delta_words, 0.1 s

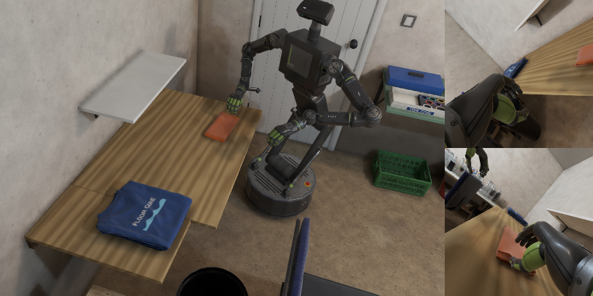R 166 1273 1831, -22 79 -57, -27 -61 -75, 35, tips 15 22 124, 21 72 125, 4 71 125, -13 72 122, -28 74 109. L 347 1188 1457, -40 90 -17, 83 44 35, 36, tips 15 -21 124, 21 -72 125, 4 -72 125, -12 -73 122, -28 -75 109. Base. Camera 1327, 5 65 76, 100 -7 0

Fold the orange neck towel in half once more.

R right 3 up 10 away 7 close 1t500499500i500500500m500500500r500500500l500500500 L right 0 close 1t500500500i500500500m500500500l500500500 B500500500
